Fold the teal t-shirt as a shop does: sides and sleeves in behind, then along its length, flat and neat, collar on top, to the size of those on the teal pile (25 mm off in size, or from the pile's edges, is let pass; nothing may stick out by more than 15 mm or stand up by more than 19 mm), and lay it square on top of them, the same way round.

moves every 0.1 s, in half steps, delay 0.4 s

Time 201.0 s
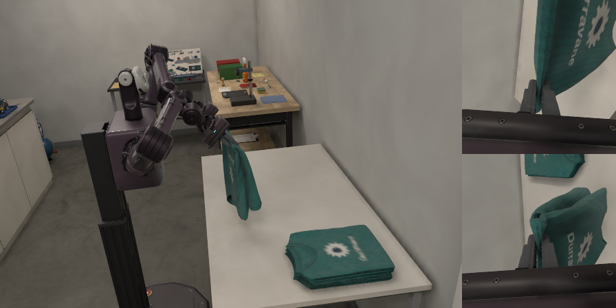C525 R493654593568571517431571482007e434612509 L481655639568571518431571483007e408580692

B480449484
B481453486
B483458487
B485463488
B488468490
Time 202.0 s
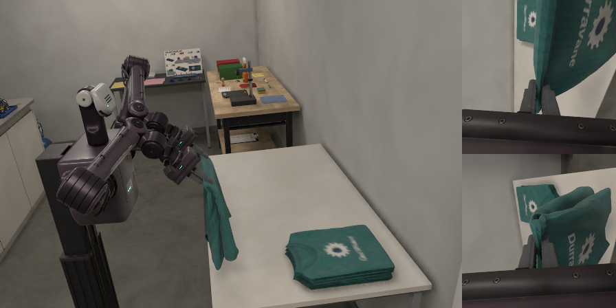C525 R473654523570571509430571490007e405612448 L466654571570571510430571491007e400580633

hold
hold
hold
hold
hold
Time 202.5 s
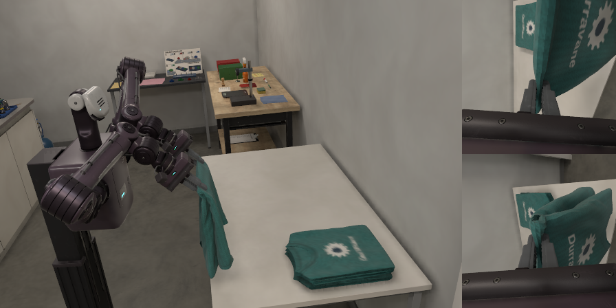C525 R470654515570571508430571491007e401611440 L464654563570571509430571492007e399580625

hold
hold
hold
hold
hold
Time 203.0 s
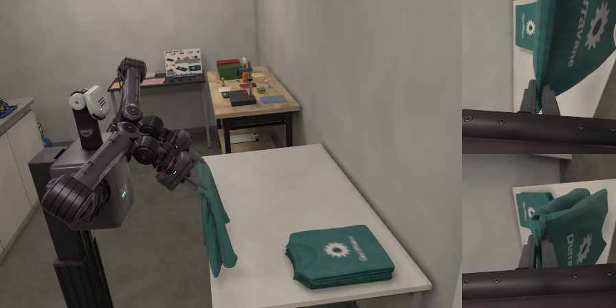C525 R470654515570571508430571491007e401612440 L464654563570571509430571492007e399580625

hold
hold
hold
hold
hold
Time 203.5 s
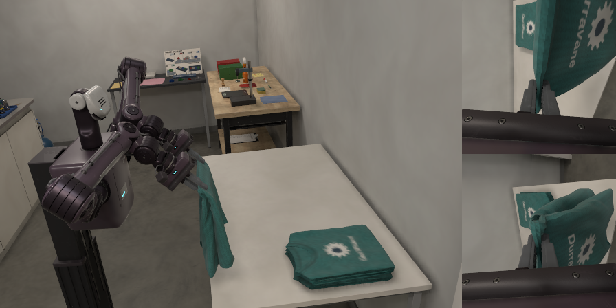C525 R470654515570571508430571491007e401612440 L464655563570571509430571491007e399580625

hold
hold
hold
hold
hold
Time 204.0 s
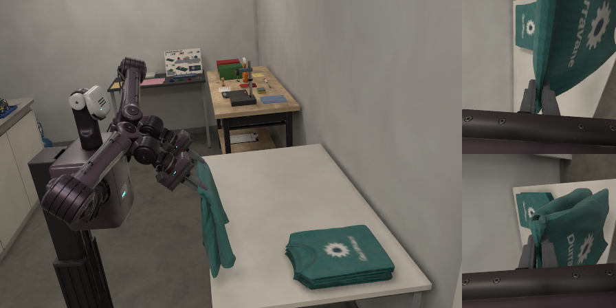C525 R470654515570571508430571491007e401612440 L464654563570571509430571492007e399580625

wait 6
B503501500
B510504499
B519507497
B528510496
L507502505 B536514496
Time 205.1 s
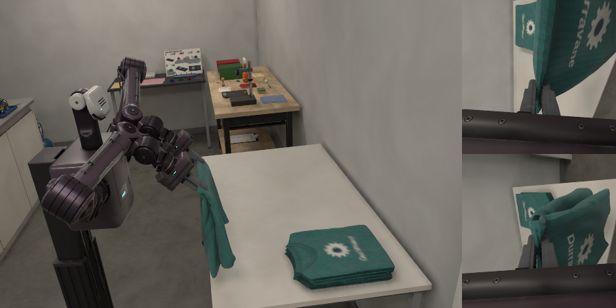C525 R470654515570571508430571491007e401612440 L464654563570571509430571492007e399580625

B543516495
B547517494
B550518494
B551519494
B549518494
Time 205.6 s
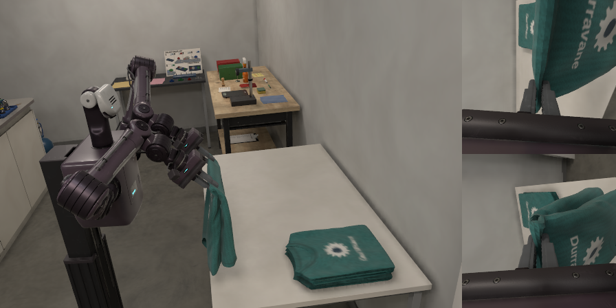C525 R481654518570571508430571492007e412612444 L475654566570571508430571492007e411580629

B545517495
B540515495
B534513496
B527510497
B517506498
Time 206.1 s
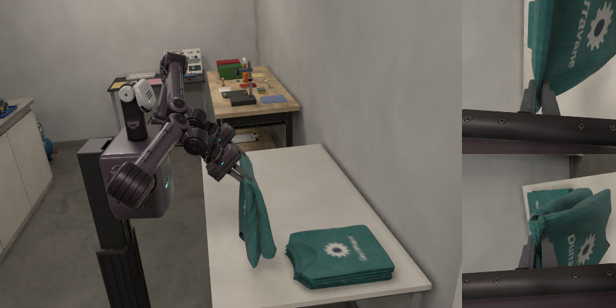C525 R508655526570571506429571494007e436612453 L504655574570571506429571494007e440580637

B507502499
hold
hold
hold
hold
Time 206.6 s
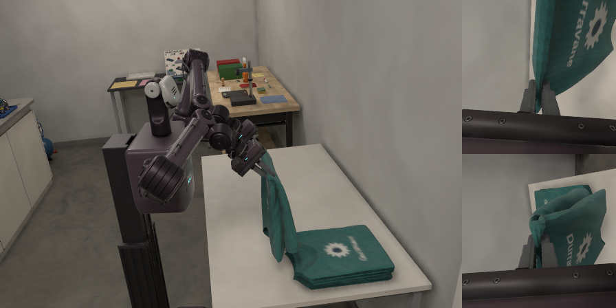C525 R525655531570571505429570494007e451612458 L521655579570571505429571495007e457580643

hold
hold
hold
hold
hold
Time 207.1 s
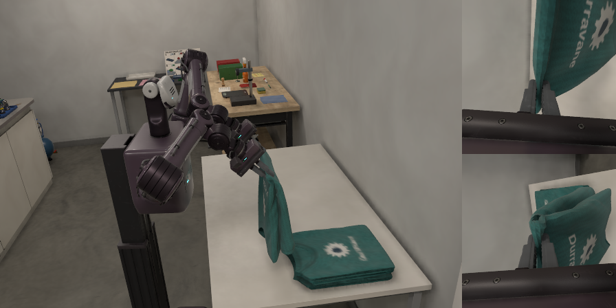C525 R524654530571571505430571495007e452612459 L520654578571571506430571495007e458580643

hold
hold
hold
hold
hold
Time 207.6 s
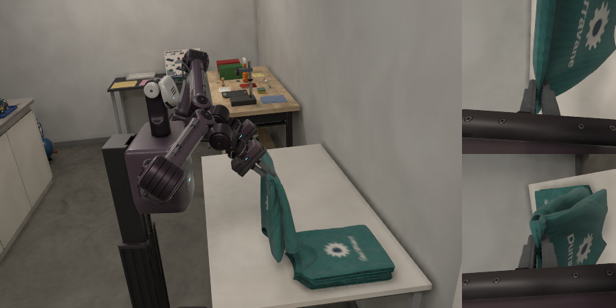C525 R524654530571571505429571495007e452612459 L520654578571571505430571495007e458580643

hold
hold
hold
hold
hold
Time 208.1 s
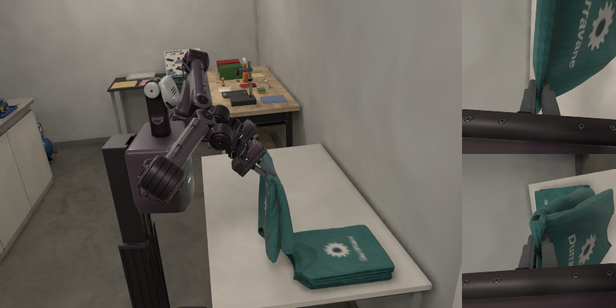C525 R524655530570571505429571495007e452612459 L521655578570571505429571495007e458580643

hold
hold
hold
hold
hold
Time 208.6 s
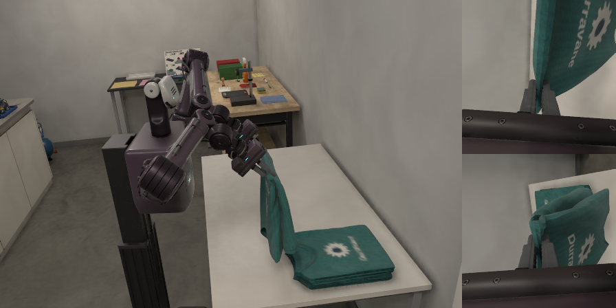C525 R524654530570571505429571495007e452612459 L521654578571571505429571495007e458580643

hold
hold
hold
hold
R497502503 L497502503
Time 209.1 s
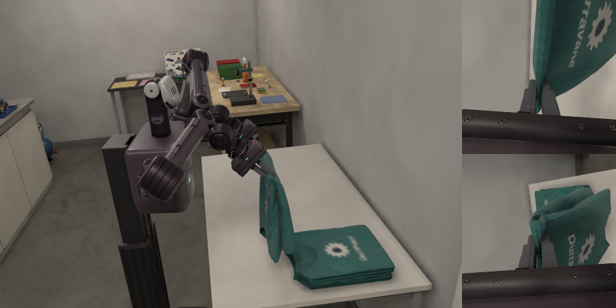C525 R524654530570571505429571495007e452612459 L521654578571571505429571495007e458580643

R497514503e502516501 L497516503e503516499
R497532501e502534501 L499532502e503534499
R499542502e502544501 L499542502e503544499
R499542502e502544501 L497542501e503544499
R497538503e502542501 L497538503e502542501
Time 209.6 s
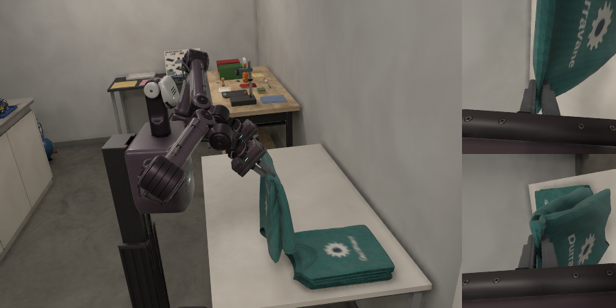C525 R524655530570571505429571495007e452612459 L520655578571571505429571495007e458580643

R497524503e500532500 L497526503e499532502
R497508503
hold
hold
hold
